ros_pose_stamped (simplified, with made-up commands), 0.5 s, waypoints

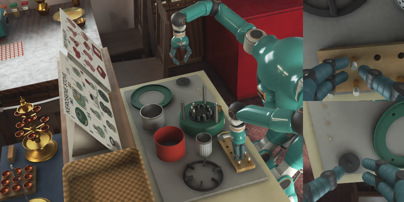R 437 -377 200, 0 -1 -100, 100 -7 0, 25, tips 0 -22 146, 12 20 147, -12 20 147. L 398 223 59, -1 0 -100, -15 -99 0, 13, tips 0 16 145, 12 -15 146, -12 -15 146. Base. Camera 929 1283 1245, -15 -79 -60, -96 26 -11
right_pose: {position: {x: 0.4371, y: -0.3768, z: 0.2001}, orientation: {x: 0.731, y: 0.683, z: -0.001, w: 0.004}}
right_gripper: {position: 0.0250}
right_thumb: {thumb_x: 0.0000, thumb_y: -0.0218, thumb_z: 0.1457}
right_index: {index_x: 0.0115, index_y: 0.0203, index_z: 0.1467}
right_middle: {middle_x: -0.0115, middle_y: 0.0203, middle_z: 0.1468}
left_pose: {position: {x: 0.3983, y: 0.2230, z: 0.0591}, orientation: {x: -0.997, y: 0.074, z: 0.005, w: 0.001}}
left_gripper: {position: 0.0134}
left_thumb: {thumb_x: 0.0000, thumb_y: 0.0157, thumb_z: 0.1454}
left_index: {index_x: 0.0115, index_y: -0.0148, index_z: 0.1464}
left_middle: {middle_x: -0.0115, middle_y: -0.0150, middle_z: 0.1462}
base: {forward: 0.0000, left: 0.0000, turn_left: 0.000}

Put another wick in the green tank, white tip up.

right_pose: {position: {x: 0.4369, y: -0.3774, z: 0.2006}, orientation: {x: 0.731, y: 0.683, z: -0.001, w: 0.004}}
right_gripper: {position: 0.0262}
right_thumb: {thumb_x: 0.0000, thumb_y: -0.0219, thumb_z: 0.1456}
right_index: {index_x: 0.0115, index_y: 0.0201, index_z: 0.1467}
right_middle: {middle_x: -0.0115, middle_y: 0.0201, middle_z: 0.1468}
left_pose: {position: {x: 0.3984, y: 0.2230, z: 0.0595}, orientation: {x: -0.997, y: 0.073, z: 0.005, w: 0.001}}
left_gripper: {position: 0.0001}
left_thumb: {thumb_x: 0.0000, thumb_y: 0.0064, thumb_z: 0.1454}
left_index: {index_x: 0.0115, index_y: -0.0063, index_z: 0.1465}
left_middle: {middle_x: -0.0115, middle_y: -0.0078, middle_z: 0.1463}
base: {forward: 0.0001, left: -0.0006, turn_left: 0.000}
